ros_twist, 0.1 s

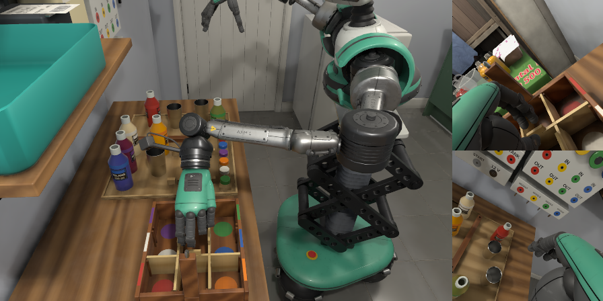R 484 -3 371, 0 0 -100, 100 0 0, 96, tips 15 -12 123, 21 106 124, 4 106 125, -13 107 122, -28 104 102. L 448 621 122, -1 16 -99, 19 -97 -16, 13, tips 15 -33 125, 24 -61 125, 6 -61 125, -10 -40 66, -21 -39 60. Base. Camera 299 1026 641, 14 -80 -58, -99 -17 0

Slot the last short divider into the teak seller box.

right_twist: {linear: {x: 0.000, y: 0.000, z: 0.000}, angular: {x: 0.00, y: 0.00, z: 0.00}}
right_gripper: {position: 0.096}
right_thumb: {thumb_x: 0.000, thumb_y: 0.000, thumb_z: 0.000}
right_index: {index_x: 0.000, index_y: 0.000, index_z: 0.000}
right_middle: {middle_x: 0.000, middle_y: 0.000, middle_z: 0.000}
right_ring: {ring_x: 0.000, ring_y: 0.000, ring_z: 0.000}
right_little: {little_x: 0.000, little_y: 0.000, little_z: 0.000}
left_twist: {linear: {x: 0.107, y: -0.124, z: 0.099}, angular: {x: -0.01, y: 0.07, z: -0.62}}
left_gripper: {position: 0.014}
left_thumb: {thumb_x: 0.000, thumb_y: 0.000, thumb_z: 0.000}
left_index: {index_x: 0.000, index_y: 0.000, index_z: 0.000}
left_middle: {middle_x: 0.000, middle_y: 0.000, middle_z: 0.000}
left_ring: {ring_x: 0.000, ring_y: 0.000, ring_z: 0.000}
left_little: {little_x: 0.000, little_y: 0.000, little_z: 0.000}
cmd_vel: {linear: {x: 0.000, y: 0.000}, angular: {z: 0.00}}
